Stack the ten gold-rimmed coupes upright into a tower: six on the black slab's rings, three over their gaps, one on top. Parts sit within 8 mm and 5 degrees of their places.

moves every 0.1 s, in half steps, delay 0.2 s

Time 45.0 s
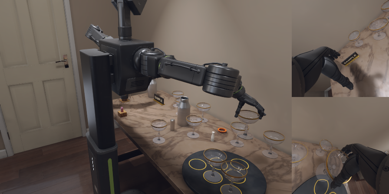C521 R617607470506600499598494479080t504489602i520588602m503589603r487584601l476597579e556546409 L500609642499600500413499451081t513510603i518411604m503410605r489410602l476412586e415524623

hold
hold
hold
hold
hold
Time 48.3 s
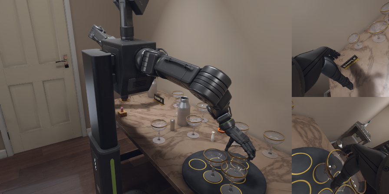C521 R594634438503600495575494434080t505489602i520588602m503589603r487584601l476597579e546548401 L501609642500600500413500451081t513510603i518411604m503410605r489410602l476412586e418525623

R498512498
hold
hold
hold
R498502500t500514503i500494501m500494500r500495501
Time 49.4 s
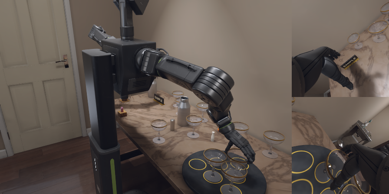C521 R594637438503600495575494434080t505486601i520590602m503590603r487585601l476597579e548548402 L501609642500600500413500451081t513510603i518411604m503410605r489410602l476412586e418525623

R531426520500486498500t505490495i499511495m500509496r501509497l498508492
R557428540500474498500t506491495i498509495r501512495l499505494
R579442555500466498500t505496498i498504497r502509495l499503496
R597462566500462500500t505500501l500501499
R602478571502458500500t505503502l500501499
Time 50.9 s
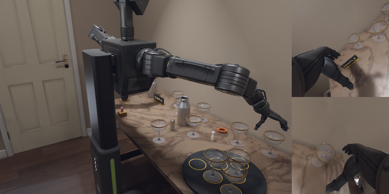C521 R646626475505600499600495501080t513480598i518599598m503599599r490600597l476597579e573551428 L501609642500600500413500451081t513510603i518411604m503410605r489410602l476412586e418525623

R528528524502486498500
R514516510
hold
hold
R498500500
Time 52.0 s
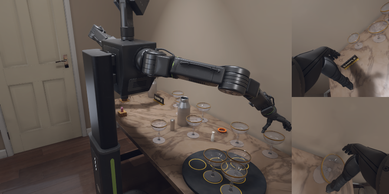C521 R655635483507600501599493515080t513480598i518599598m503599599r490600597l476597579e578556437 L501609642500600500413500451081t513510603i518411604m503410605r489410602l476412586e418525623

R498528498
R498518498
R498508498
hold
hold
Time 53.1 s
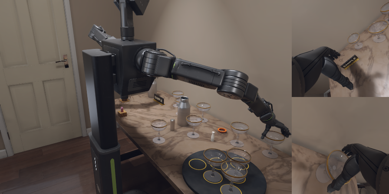C521 R655641483507600501599493514080t509485600i518593600m503593601r488592600l476597579e578559440 L501609643500600500413500451081t513510603i518411604m503410605r489410602l476412586e418525623

Rt496518504i500492502m499494502r500491502
Rt495518504i500491502m499493502r500491502
Rt494518503i500491502r500491501
Rt496519504
Rt499521504r500491501
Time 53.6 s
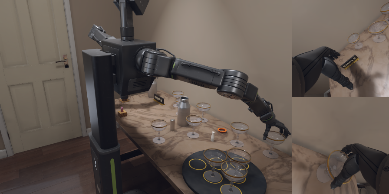C521 R655641483507600501599493514080t503488601i520587602m502590603r487587602l476597579e578559440 L501609643500600500413500451081t513510603i518411604m503410605r489410602l476412586e418525623

Rm500494500
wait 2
R498484498
R498462498e500474490
R493426497
R483396496500498500500
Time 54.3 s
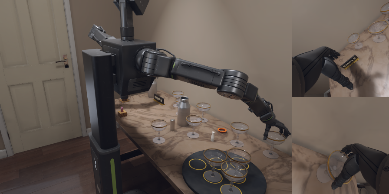C521 R655639483507600501599493514080t502489602i520587603m502590603r487587601l476597579e578558439 L501609643500600500413500451081t513510603i518411604m503410605r489410602l476412586e418525623

R469376493
R452372487500496500500
R429384483500494500500
R408404478500494500500
R387436473500492502500
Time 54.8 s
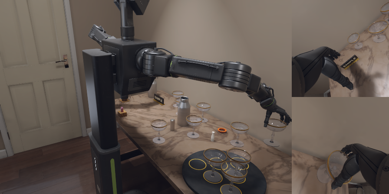C521 R648615481507600501598492516080t502489602i520587603m502590603r487587601l476597579e572547425 L501609642500600500413500451081t513510603i518411604m503410605r489410602l476412586e418525623

R374466471500492502500
R366496470500490502500
R364518468500490502500
R366534468500490502500
R368544468500492502500
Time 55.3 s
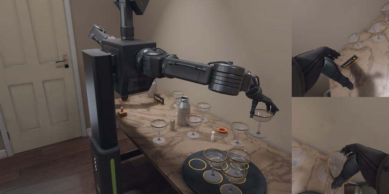C521 R624607476507600502597492522080t502489602i520587603m502590603r487587601l476597579e556546407 L501609642500600500413500451081t513510603i518411604m503410605r489410602l476412586e418525623

R371552465500492502500e420506455
R375558462500492502500e421506461
R382564457500492502500e422504463
R390566456500492502500
R411562459500494502500
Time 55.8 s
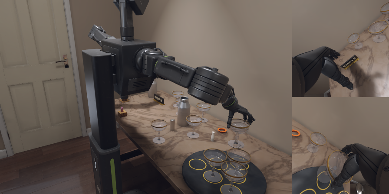C521 R597618468507600502596492528080t502489602i520587603m502590603r487587601l476597579e538547397 L501609642500600500413500451081t513510603i518411604m503410605r489410602l476412586e418525623

R432552466500494502500e472488490
R460534478e493484497
R480518487e504486501
hold
hold
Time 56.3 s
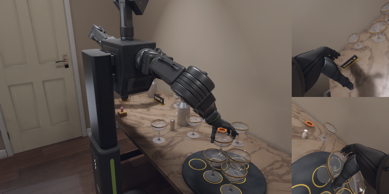C521 R581630461507600503595493532080t502489602i520587603m502590603r487587601l476597579e532545394 L501609642500600500413500451081t513510603i518411604m503410605r489410602l476412586e418525623

hold
R495512497
R495524497502500500500
R497530496
R498528498e528504510
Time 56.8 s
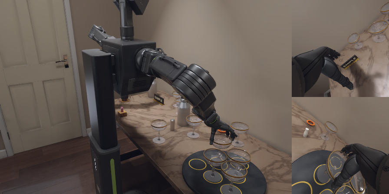C521 R580631460506600502595493532080t502489602i520587603m502590603r487587601l476597579e533545395 L501609642500600500413500451081t513510603i518411604m503410605r489410602l476412586e418525623

R498522498e528500510
R498516500
hold
hold
hold
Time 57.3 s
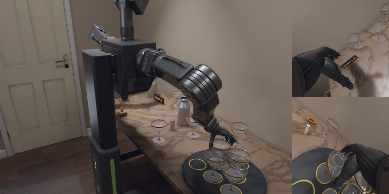C521 R580636460507600503595493532080t501489601i520587603m502589603r487587601l476597579e537545396 L501609642500600500413500451081t513510603i518411604m503410605r489410602l476412586e418525623

hold
R498502500500500500500t500515503i500494501m500495500r500493501
Rt500505501i500498500m500498500r500498500
Rt500499500i500501500m500501500r500501500
R498498498t500499499i500502500m500502499r500501500l500501499
R498484498t501498499i500502500m500502499r500502500l500502498
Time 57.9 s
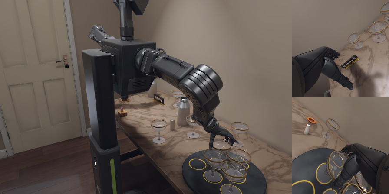C521 R580637460507600503595493532080t501488601i520587602m502590602r487588601l476597579e538546396 L501609642500600500413500451081t513510603i518411604m503410605r489410602l476412586e418525623

R502468500t501498499i500502500m500503499r500502500l500503497
R521446505t502495498i500505500m500506497r500506499
R546432511500498500500t507492496i499510496m501511494r501509496l499505495
R574432523t505494498i498510495m501509496r502507497l500503497
R595440538500496500500t506497499i498506496m501505498r502506496l500503497
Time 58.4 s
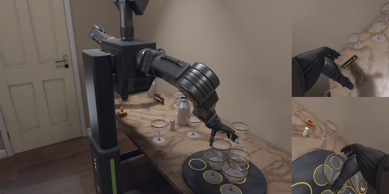C521 R584629461506600503595493532080t504482598i520595602m502597599r487594600l475601575e534543395 L501609642500600500413500451081t513510603i518411604m503410605r489410602l476412586e418525623

R604458559500496498500t504500500i499502498m501500501l501500500
R601476578500494498500i500499500m500497502r501502499l500499502
R591496593t503500500m500497502l501497503
R578512603500496500500l501497503
R567524611500496500500l501497503e604534587
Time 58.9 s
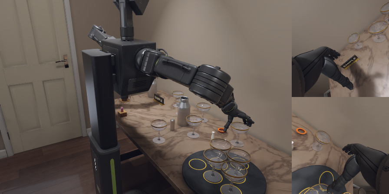C521 R605621474506600503593493535080t511479597i518599598m503600599r489600596l475601575e549547403 L501609642500600500413500451081t513510603i518411604m503410605r489410602l476412586e418525623

R560532614500494498500t501500500l500497503
R554536613l500498502
R549540608500496498500
R538540591
R529538568500498498500
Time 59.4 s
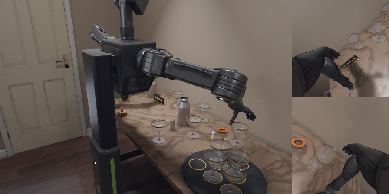C521 R619628499506600503592494538080t513479598i518599598m503599599r490600596l476597579e570555423 L501609643500600500413500451081t513510603i518411604m503410605r489410602l476412586e418525623

R516526540
R507514517502498498500
R501506504
hold
hold
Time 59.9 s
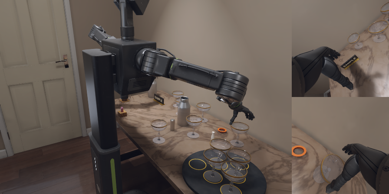C521 R623633508506600503591493540080t513479598i518599598m503599599r490600596l476597579e575559432 L501609643500600500413500451081t513510603i518411604m503410605r489410602l476412586e418525623

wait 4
R499498496
hold
hold
R498498498
hold
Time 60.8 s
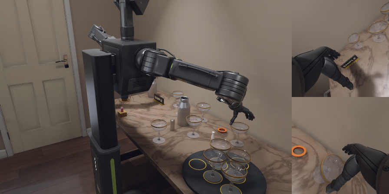C521 R623633508506600503591493540080t513479598i518599598m503599599r490600596l476597579e575559432 L501609643500600500413500451081t513510603i518411604m503410605r489410602l476412586e418525623

hold
R498512498
R500526500
R500536500
R498538498
R498528498
R498518498
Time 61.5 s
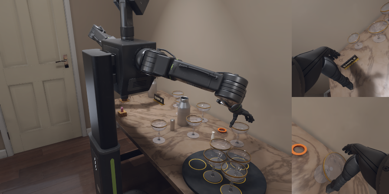C521 R623638508506600503591493540080t513479598i518599598m503599599r490600596l476597579e575562434 L501609643500600500413500451081t513510603i518411604m503410605r489410602l476412586e418525623

R500508498
hold
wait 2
Rt495501501i500497502m500495503r500492503
Rt496509504i501491503m500491502r499491503
Rt495510504i502491503m499492502r498491503
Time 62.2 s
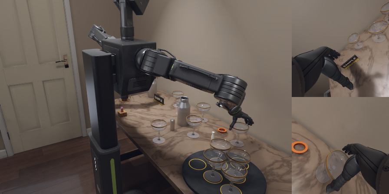C521 R623641508506600503591493540080t513479598i518599598m503599599r490600597l476597579e575563435 L501609643500600500413500451081t513510603i518411604m503410605r489410602l476412586e418525623

Rt496512504i501491503m499492502r498491503
Rt498518505i500491502m499494502r499491502
Rt496518504i500491502m500494502r500491502
Rt495518504i500491502m500493502r500491501
Rt494518503r499491501
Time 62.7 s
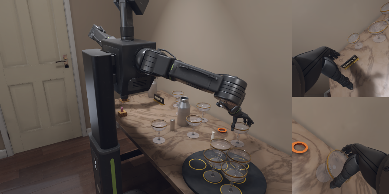C521 R623641508506600503591493540080t506489602i519588602m502590602r488587601l476597579e575563435 L501609643500600500413500451081t513510603i518411604m503410605r489410602l476412586e418525623

Rt497520504
Rt500521505m500494501
hold
hold
R500484498e504484499
R497464496e503476493
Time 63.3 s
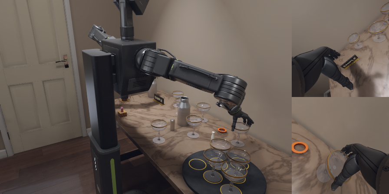C521 R623641508506600503591493540080t502488601i520588602m502590603r486586601l476597579e575563435 L501609643500600500413500451081t513510603i518411604m503410605r489410602l476412586e418525623

R497428494500504500500
R494396487500508500500
R490376475500516500500
R484372460500524500500
R479390444500534500500
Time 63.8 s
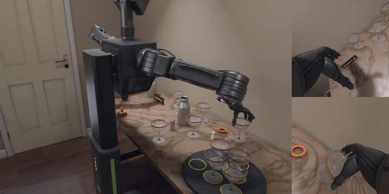C521 R623628507506600503593493537080t503488601i520588602m502590603r486586601l475597579e574555429 L501609643500600500413500451081t513510603i518411604m503410605r489410602l476412586e418525623

R476412433500540500500
R475442427500544500500
R472468423498546500500
R472490423498546500500
R472504423498548500500
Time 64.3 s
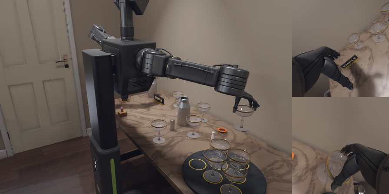C521 R618608494507600501599493511080t503488601i520588602m502590603r486586601l475597579e567550419 L501609643500600500413500451081t513510603i518411604m503410605r489410602l476412586e418525623

R474518423500548500500
R474530423500546500500e483492480
R474542423500546502500e490482485
R474552425500546500500e499472494
R474564423498546500500e504478501
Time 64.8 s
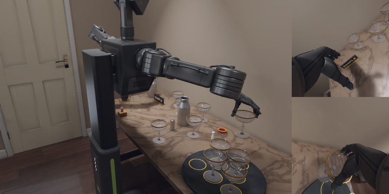C521 R613611477507600499597493476080t503488601i520588602m502590603r486586601l475597579e563548414 L501609642500600500413500451081t513510603i518411604m503410605r489410602l476412586e418525623

R474570425498546500500e509486507
R478570437498538500500e512496510
R482562450500530500500e510506511
R489540469500518500500e505510507
R494520485e503508504
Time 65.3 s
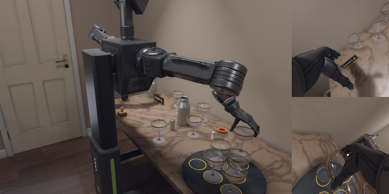C521 R607627461506600497583493444080t503488601i520588602m502590603r486586601l475597579e564546415 L501609642500600500413500451081t513510603i518411604m503410605r489410602l476412586e418525623

R495506495e503504504
Re500504502
hold
hold
hold
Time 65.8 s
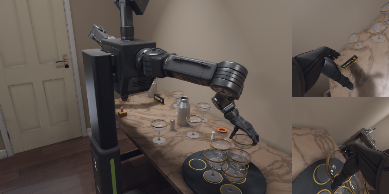C521 R607630459506600496580493441080t503488601i520588602m502590603r486586601l475597579e564547415 L501609642500600500413500451081t513510603i518411604m503410605r489410602l476412586e418525623

R500510498
R500522500
R498528500
R498524500
R498518500
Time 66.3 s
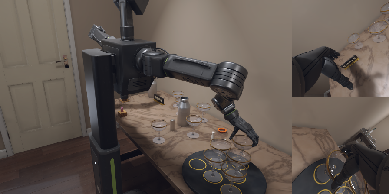C521 R607633459506600496580493441080t503488601i520588602m502590603r486586601l475597579e565548416 L501609642500600500413500451081t513510603i518411604m503410605r489410602l476412586e418525623

R498512498
R498506498
hold
hold
hold
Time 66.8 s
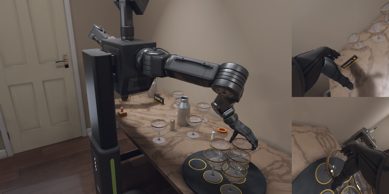C521 R607636459506600496580493441080t503488601i520588602m502590603r486586601l475597579e566549417 L501609642500600500413500451081t513510603i518411604m503410605r489410602l476412586e418525623

Rt500510503i500496501m500497501r500496501
Rt501500500i500499500m500499500r500499500
Rt500499500i500501500m500501500r500501500l500501499
R498496500t500499500i500502500m500502499r500502500l500502498
R498482498t499499499i500503500m500503498r500503500l500503497
R498464502t500498499i500503500m500503498r500503500l500503497
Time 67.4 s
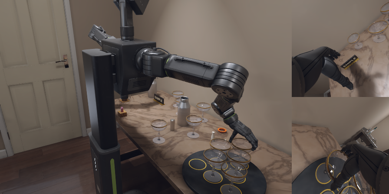C521 R607636459506600496580493441080t503486601i520590602m502591603r486588601l475598578e566549417 L501609642500600500413500451081t513510603i518411604m503410605r489410602l476412586e418525623

R496440517500490500500t504493496i499507498m500510494r501509497l499505495
R493424535500480500500t506493496i498510494m501512493r502507497e490470487 Le500500500
R490426556500468500500t507495498i498507496m501509496r502508496l499504495e499470496
R488440571500460500500t507498500i499503498m501503500r502505497l500501498e507478507
R488458579500456500500t508499501i499500500m501498502l501500500e514488514
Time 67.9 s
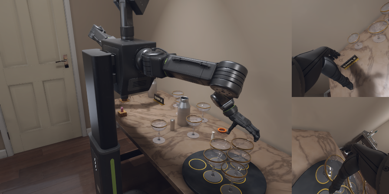C521 R606624465506600497586493449080t508479597i519600598m503604596r488597598l474603572e564545415 L501609642500600500413500451081t513510603i518411604m503410605r489410602l476412586e418525623

R488470581500454500500t502500500m500496503r501501500l501499502
R488478581500454500500m500496502l501498502
R488482581500454502500t498501500l501497503
R488486583500456502500l501497503
R488490583502456500500l501497503
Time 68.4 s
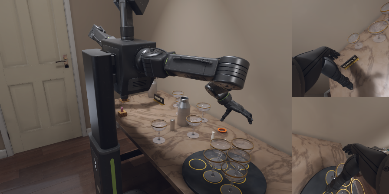C521 R603617485506600499599493485080t513479598i518600598m503600599r489600597l476600575e568542420 L501609642500600500413500451081t513510603i518411604m503410605r489410602l476412586e418525623

R488494581502456500500l501497503e529486542
R488496581502454500500e524498537
R488498581502454500500l500499501e522506537
R488500581502454500500e522506539
R488502581500456500500e526496549
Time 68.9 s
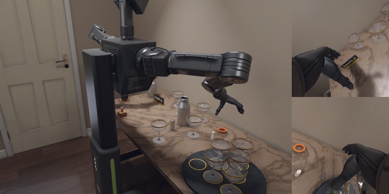C521 R601616501506600501599493516080t513480598i518600598m503600599r489600597l477597579e574541428 L501609643500600500413500451081t513510603i518411604m503410605r489410602l476412586e418525623

R488502581500456500500e527488557
R488506581502456500500e525488557
R490504582502454500500
R490506580502454500500
R490508580502454500500
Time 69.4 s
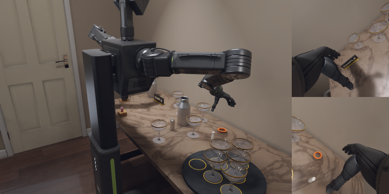C521 R599617520506600503588494548080t513480598i518600598m503600599r489600597l476597579e579539440 L501609643500600500413500451081t513510603i518411604m503410605r489410602l476412586e418525623

R490510580502456500500
R490510580502456500500e516496564
R490512580502456500500e514492567
R490512580502454500500
R490514580502454500500
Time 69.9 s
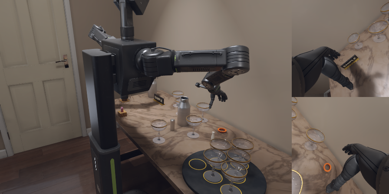C521 R597619540504600505563493577080t513480598i518600598m503600599r489600597l476597579e583539453 L501609643500600500413500451081t513510603i518411604m503410605r489410602l476412586e418525623

R490514580500456500500
R490516580500456500500
R490518580502456500500
R488520581502456500500
R489522576502456500500
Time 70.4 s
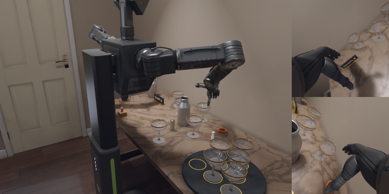C521 R595623557502600506537494593080t513480598i518600598m503600599r489600597l476597579e584536472 L501609643500600500413500451081t513510603i518411604m503410605r489410602l476412586e418525623

R492518564502464500500
R496514551504472497500
R496512539502478498500e479504564
R495514533500480500500e485518547
R493520533498480500500
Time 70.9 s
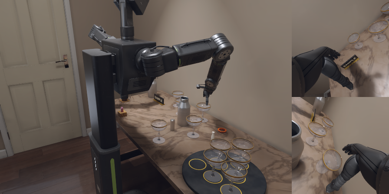C521 R593627571501600508511492599080t513480598i518600598m503600599r489600597l476597579e579532494 L501609643500600500413500451081t513510603i518411604m503410605r489410602l476412586e418525623

R492528540498476500500
R494526539500476500500
R494520527e492540526
R498510512502492500500e497526509
R498502500e502514498
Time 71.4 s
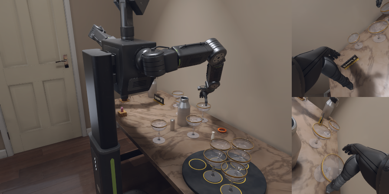C521 R592632579499600506495494600080t513480598i518600598m503600599r489600597l476597579e576540502 L501609643500600500413500451081t513510603i518411604m503410605r489410602l476412586e418525623

hold
hold
hold
hold
R502512498
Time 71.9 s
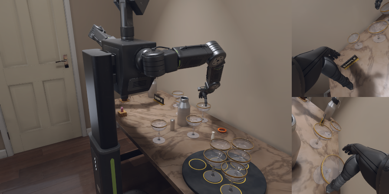C521 R592633580499600507494493600080t513480598i518600598m503600599r489600597l476597579e576541502 L501609643500600500413500451081t513510603i518411604m503410605r489410602l476412586e418525623

R503526495
R501536496e500544500
R499538496e501548494
R499530496
R499520496
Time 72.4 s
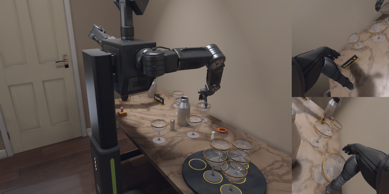C521 R592638580499600507493493600080t513480598i518600598m503600599r489600597l476597579e577547502 L501609643500600500413500451081t513510603i518411604m503410605r489410602l476412586e418524623

hold
hold
hold
Rt493499499i501497502m500497503r500497503
Rt493506503i501491504m500492503r500491503
Rt494513505m499491502r499491503
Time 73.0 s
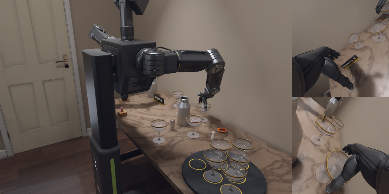C521 R592641580499600507494493600080t511479598i518599598m503599600r489600597l476597579e577550501 L501609643500600500413500451081t513510603i518411604m503410605r489410602l476412586e418524623

Rt497511504i501491503m499491502r497491503
Rt500517505i501491503m499492502r498491502
Rt501522505i501491503m500493502r499491502
Rt499522504i501491502m500492501r500491502
Rt499523503r500491501
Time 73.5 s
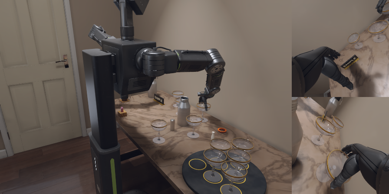C521 R592641580499600507494493600080t505490602i519590602m502590603r487586602l476597579e577550501 L501609643500600500413500451081t513510603i518411604m503410605r489410602l476412586e418525623

Rt500523503
Ri500492502
Ri500493502
hold
hold
R499484496
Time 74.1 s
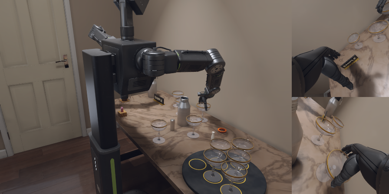C521 R592641580499600507494493600080t505491603i520590602m503590603r487585602l476597579e577550501 L501609643500600500413500451081t513510603i518411604m503410605r489410602l476412586e418525623

R499462496
R500426490500502500500e508436487
R500396484500504500500e509410476
R501376469500506500500
R503372455500508500500
R505384437500512500500
